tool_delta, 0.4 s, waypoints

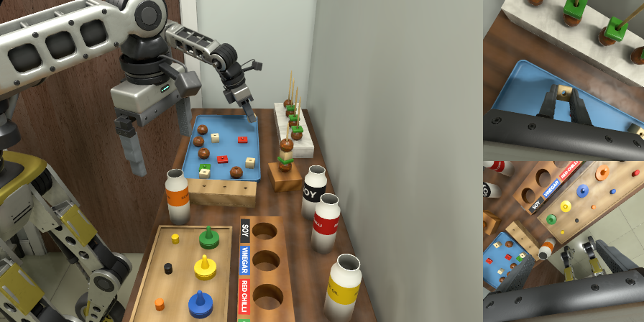R -124 290 505, 3 100 9, -47 9 -88, 110. L 30 488 1044, 38 92 10, 26 0 -97, 22. Base. Camera 551, 0 53 85, 100 0 0

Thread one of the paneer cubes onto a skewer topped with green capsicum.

R500500500 L553555438496500508496 B500500500
